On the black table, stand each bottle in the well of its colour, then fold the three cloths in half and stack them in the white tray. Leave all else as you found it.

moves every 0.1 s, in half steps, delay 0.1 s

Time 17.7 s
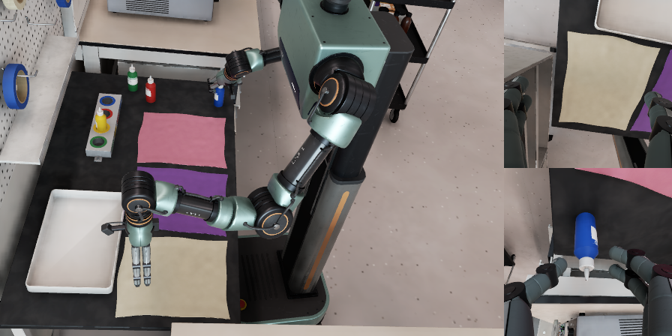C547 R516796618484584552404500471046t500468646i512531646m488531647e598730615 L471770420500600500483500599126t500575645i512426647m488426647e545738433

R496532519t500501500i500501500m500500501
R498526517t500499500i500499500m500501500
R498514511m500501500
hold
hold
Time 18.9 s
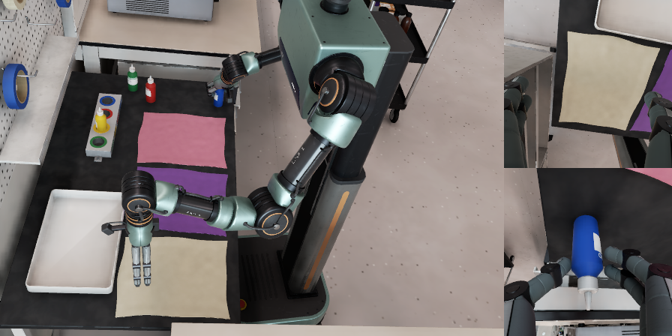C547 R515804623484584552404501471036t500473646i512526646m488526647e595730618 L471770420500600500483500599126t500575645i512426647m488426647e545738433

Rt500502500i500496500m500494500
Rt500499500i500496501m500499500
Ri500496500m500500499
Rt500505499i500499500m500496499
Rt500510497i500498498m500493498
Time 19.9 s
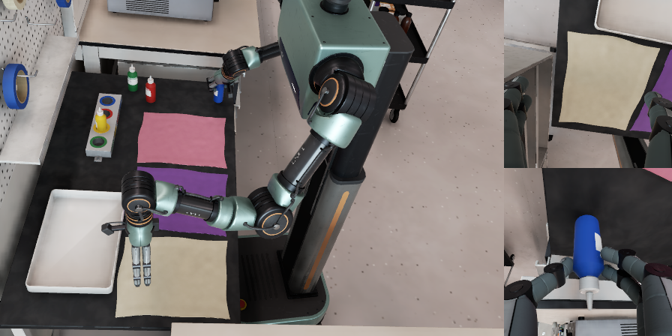C547 R514796623484584552404500471029t500476645i512522646m488522647e594728622 L471770420500600500483500599126t500575645i512426647m488426647e545738433

R459404493500496500500t500510497i500493498m500490497
R429426488500494500500t500511496
R404456484502494500500m500490497
R394482480502492500500
R392494478500492500500
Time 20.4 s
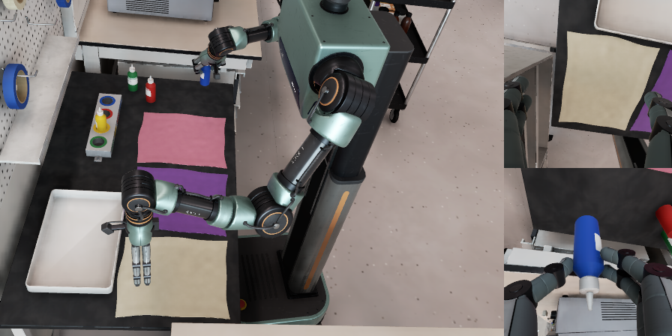C547 R498778620482584551406501467028t500476645i512521646m488522647e578727632 L471770420500600500483500599126t500575645i512426647m488426647e545738433

R388496477500492502500
R390498479500492502500
R388498479500490502500
R389498481500490502500
R388498479500490502500
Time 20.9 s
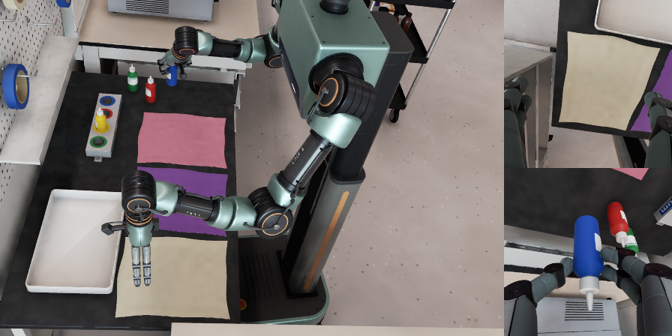C547 R468778614478584550409501459028t500476645i512521646m488522647e558744610 L471770420500600500483500599126t500575645i512426647m488426647e545738433

R388498479500490500500
R388496479500490500500
R389496481500492502500
R391498481500492502500
R391502481500490502500
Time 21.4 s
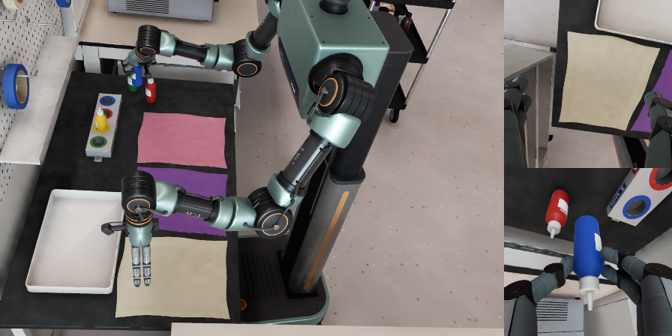C547 R438778609475584549412501453028t500476645i512521646m488522647e533745595 L471771420500600500483500599126t500575645i512426647m488426647e545738433

R394512480499490502500
R416536485499494502500
R442560489500496502500
R470566495
R492556500
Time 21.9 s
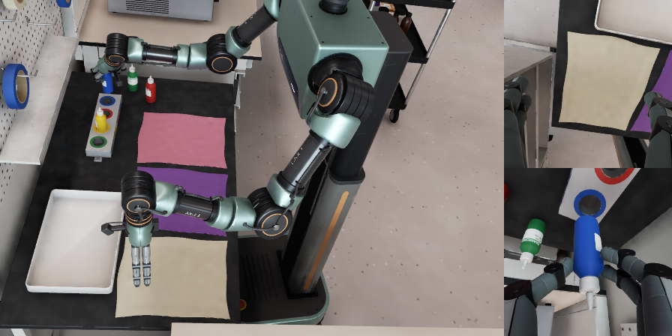C547 R415788605472584547415501447028t500476645i512521646m488522647e512736585 L471771420500600500483500599126t500575645i512426647m488426647e545738433

R502534501
R504510501498498500500
hold
hold
R504510499500500502500
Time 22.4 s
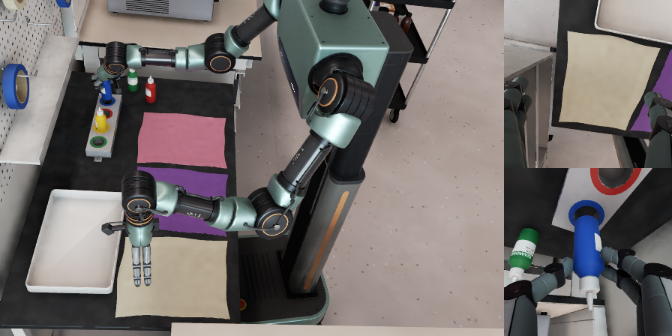C547 R415794605471584546416500447028t500476645i512521646m488522647e511735584 L471770420500600500483500599126t500575645i512426647m488426647e545738433

R504522499
R506530499500500502500
R504528499
R504528499
R502524500
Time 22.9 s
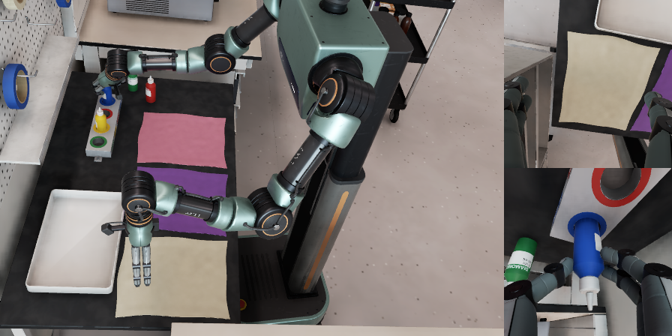C547 R415800604470583547415500447028t500476645i512521646m488522647e511736583 L471770420500600500483500599126t500575645i512426647m488426647e545738433

R502514501
hold
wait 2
R502498501t500508498i500495499m500492498
R502496500t500503499i500498499m500497499
R505486497t500499500i500501500m500501500
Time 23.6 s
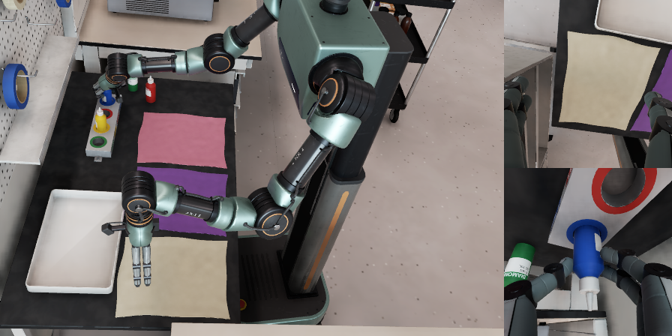C547 R415803605470583546416499447028t500476645i512521646m488522647e510735583 L471771420500600500483500599126t500575645i512426647m488426647e545738433

R512472489t500498500i500502500m500502500
R521448475t500497500i500503500m500503500
R535428467t500496500i500504500m500504500
R560432484495502497500t500489500i500512500m500513500
R583452511490502492500t500489500i500513500m500513500
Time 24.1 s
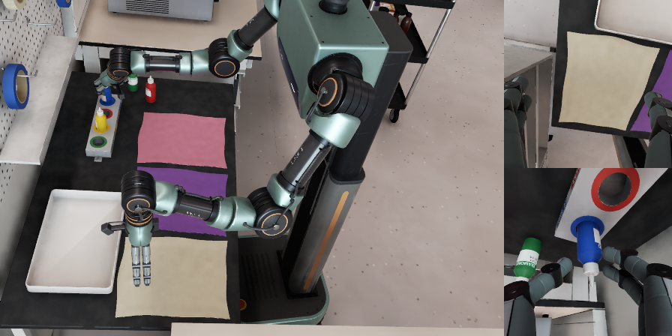C547 R419794600470583546416499446036t500472645i512525646m488525647e516739582 L471770420500600500483500599126t500575645i512426647m488426647e545738433

R596476539487500491500
R597492553486500491500t500496500
R601500560485500489500
R593502556485502489500
R576500544487502491500
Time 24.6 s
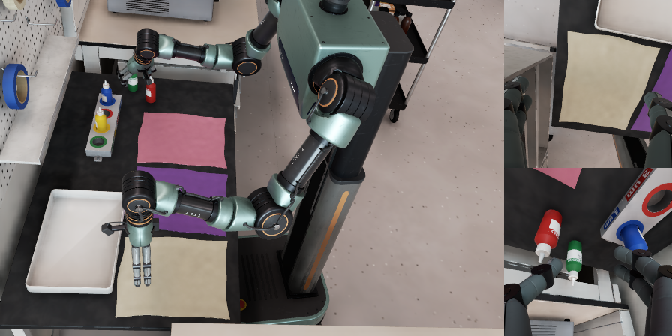C547 R442787608476590537415499447059t500462645i512537646m488538647e535745599 L471770420500600500483500599126t500575645i512426647m488426647e545738433

R557498532490500494500
R528498516495500497500
hold
hold
hold
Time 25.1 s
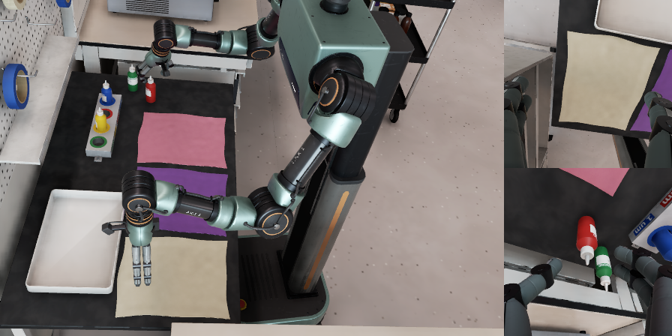C547 R454788615480593530415499447059t500461645i512537646m488538647e543741614 L471770420500600500483500599126t500575645i512426647m488426647e545738433

R499514504t500504500i500496501m500496500
R496532509t500505500i500495501m500495500
R495544514t500505500m500495500
R493544514500498500500t500505500i500495500m500495500
R493542514i500497499m500497499
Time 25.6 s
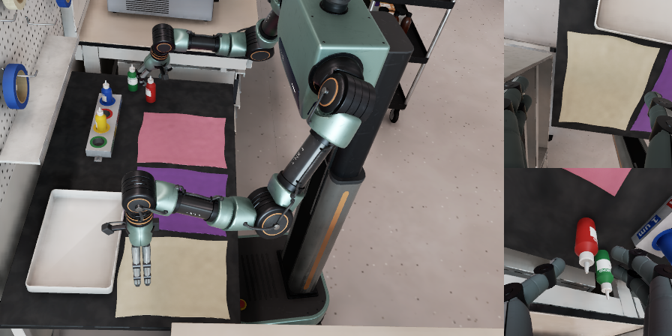C547 R453794617481593531415500447051t500466645i512533647m488534647e543742613 L471770420500600500483500599126t500575645i512426647m488426647e545738433

R493540514i500498500m500497500
R495536512500500500500t500503499i500497499m500497499
R496528509t500501500i500499500m500499500
R499514504
R500504502t500499500
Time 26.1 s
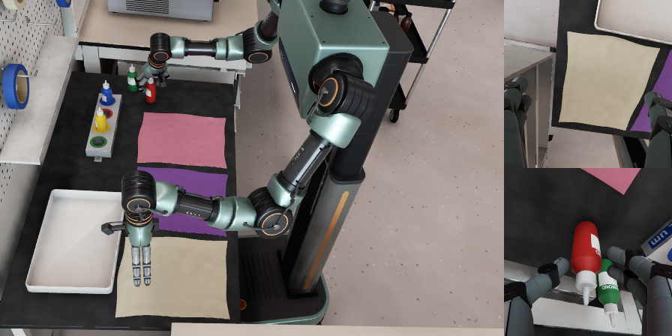C547 R451804620481593530415500447043t500470645i512529646m488530646e541742610 L471770420500600500483500599126t500575645i512426647m488426647e545738433

Rt500499500
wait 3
Rt500504500i500495500m500495500
hold
Rt500504500m500495500
Rt500504500i500496500m500495500
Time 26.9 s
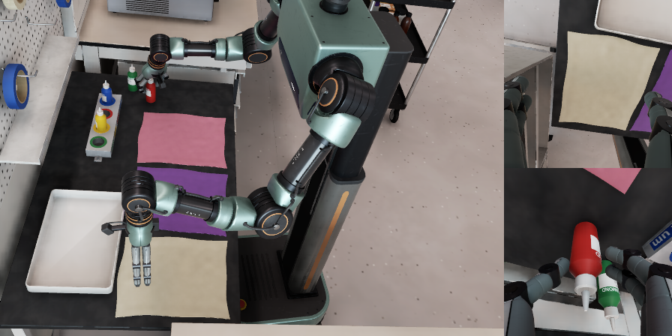C547 R451805620481593530415500447038t500472645i512526646m488527646e541742610 L471770420500600500483500599126t500575645i512426647m488426647e545738433

Rt500504500i500496500m500495500
Rt500504500i500496500m500495500
Rt500499500i500499500m500495500
Rt500503499i500498499m500499499
Rt500508498i500496499m500496499
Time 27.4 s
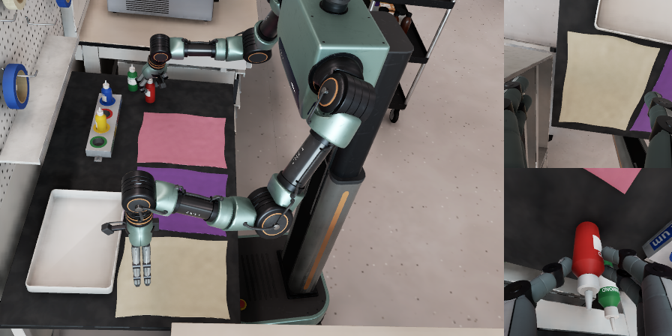C547 R451805620481593530415500447031t500474646i512523647m488521647e541742610 L471770420500600500483500599126t500575645i512426647m488426647e545738433

Rt500512497i500493498m500494498
R502484500t500511497m500493498
R499458496t500511497i500491498m500491498
R486436485
R463426466
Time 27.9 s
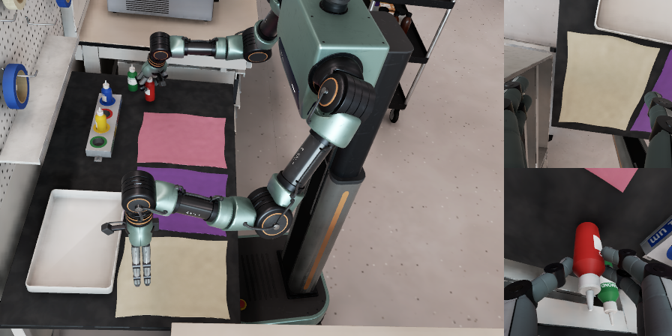C547 R451801620481593530415500447028t500477645i512522646m488521646e541742611 L471770420500600500483500599126t500575645i512426647m488426647e545738433

R442440446
R426466429
R420488422
R415494418
R417496421
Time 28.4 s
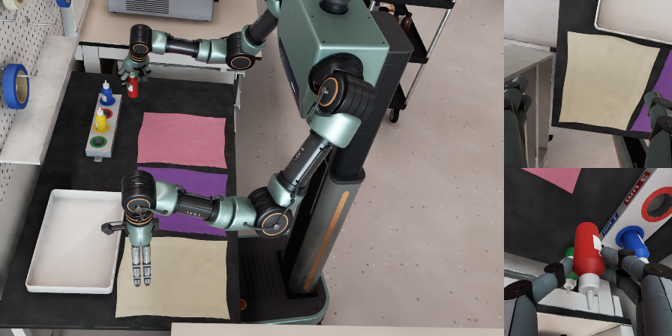C547 R435790606481593530415500447028t500477645i512522646m488521647e525742597 L471771420500600500483500599126t500575645i512426647m488426647e545738433

R420498422
R433506436
R457520457
R481524480
R497512495
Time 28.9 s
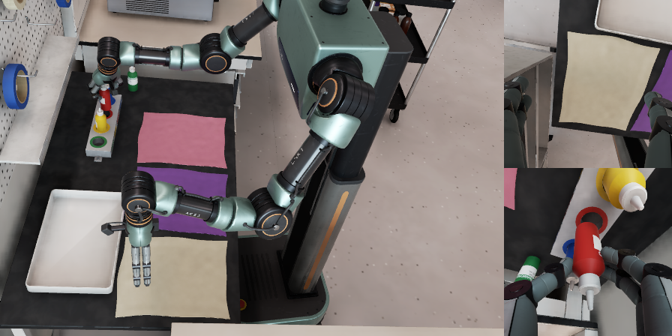C547 R416792588481593531415501447028t500477645i512522646m488521647e506732579 L471771419500600500483500599126t500575645i512426647m488426647e545738433

hold
R502496501
hold
R502504501
R503518503
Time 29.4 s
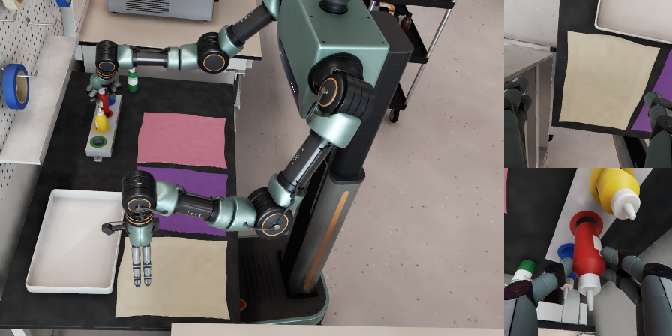C547 R415794587481593530415500447028t500477645i512522646m488521647e505731578 L471770420500600500483500599126t500575645i512426647m488426647e545738433

R503526503
R503528503
R502528501
R502526500
R502520500
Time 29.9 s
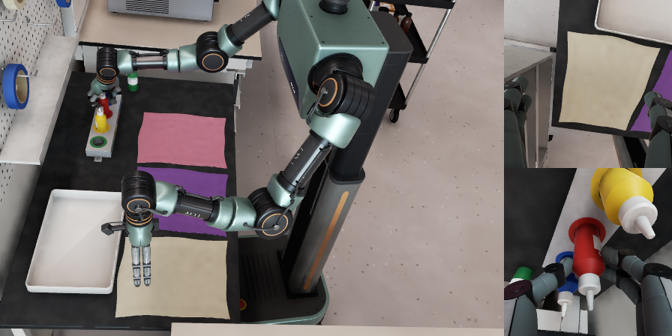C547 R415801588481593531415500447028t500477645i512522646m488521647e504730578 L471770420500600500483500599126t500575645i512426647m488426647e545738433

hold
R504500501
hold
hold
R502498501t500505499i500496499m500496499
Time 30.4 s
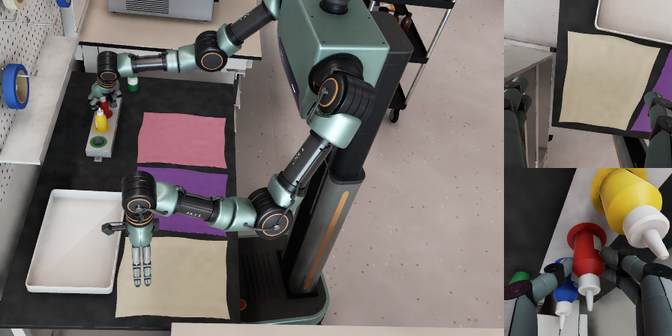C547 R415803588481593530416500447028t500477645i512522646m488521647e504730577 L471770420500600500483500599126t500575645i512426647m488426647e545738433

R502494500t500500501i500499500m500499500
R505482497t500499500i500502500m500502500
R508464492t500498499i500503500m500503500
R515434486t500497499i500504500m500504500
R522412489500498500500t500492500i500508500m500509500
R532420523498494499500t500487500i500513500m500514500
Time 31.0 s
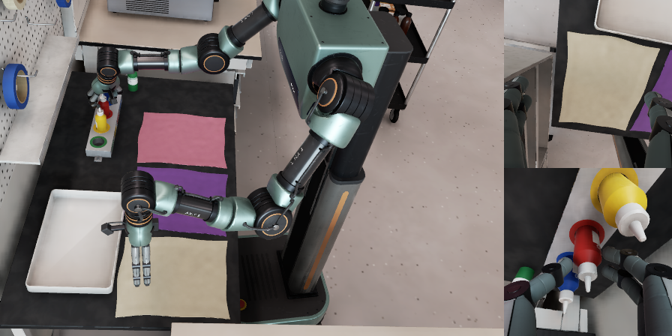C547 R416796586481593530416500446034t500473645i512525647m488524647e507732577 L471771420500600500483500599126t500575645i512426647m488426647e545738433

R540444566497488497500t500490500
R544470597495486495500
R542490609495484495500
R539498612495484495500t500499500
R539498612495484495500i500501500
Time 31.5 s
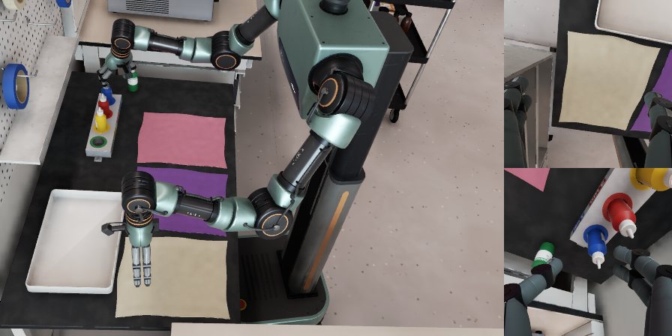C547 R426784602480595525421500438059t500462645i512537647m488537647e516738594 L471770420500600500483500599126t500575645i512426647m488426647e545738433

R541496612495484495500
R539500602495484495500
R528512576495488497500
R517522547498492499500
R509518520
